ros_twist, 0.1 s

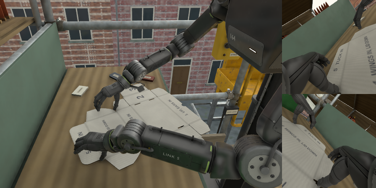R 565 -121 44, 31 14 -94, 86 39 34, 64, tips 13 1 105, 18 77 105, 3 77 106, -11 78 102, -23 78 90. L 603 105 42, 30 -14 -94, -86 39 -33, 63, tips 9 -2 104, 18 -77 105, 3 -77 105, -10 -78 102, -24 -79 90. Base. Camera 497 553 559, -9 -83 -56, -99 10 1

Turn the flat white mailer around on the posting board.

right_twist: {linear: {x: -0.092, y: -0.085, z: 0.001}, angular: {x: 0.00, y: 0.00, z: -0.07}}
right_gripper: {position: 0.066}
right_thumb: {thumb_x: -0.002, thumb_y: -0.007, thumb_z: -0.010}
right_index: {index_x: 0.000, index_y: 0.000, index_z: 0.000}
right_middle: {middle_x: 0.000, middle_y: 0.000, middle_z: 0.000}
right_ring: {ring_x: 0.000, ring_y: 0.000, ring_z: 0.000}
right_little: {little_x: 0.000, little_y: 0.000, little_z: 0.000}
left_twist: {linear: {x: 0.039, y: -0.129, z: 0.001}, angular: {x: 0.02, y: 0.00, z: -0.14}}
left_gripper: {position: 0.060}
left_thumb: {thumb_x: 0.010, thumb_y: 0.000, thumb_z: 0.002}
left_index: {index_x: 0.000, index_y: 0.000, index_z: 0.000}
left_middle: {middle_x: 0.000, middle_y: 0.000, middle_z: 0.000}
left_ring: {ring_x: 0.000, ring_y: 0.000, ring_z: 0.000}
left_little: {little_x: 0.000, little_y: 0.000, little_z: 0.000}
cmd_vel: {linear: {x: 0.000, y: 0.000}, angular: {z: 0.00}}
